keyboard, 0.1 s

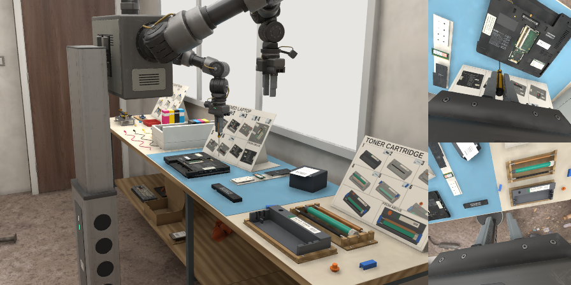R 195 216 1612, 0 100 0, 48 0 -88, 30. L 24 465 2144, 0 100 0, -60 1 80, 14. Base. Camera 1457, 0 24 97, 100 0 0

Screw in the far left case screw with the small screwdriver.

L> a10 w21 x14
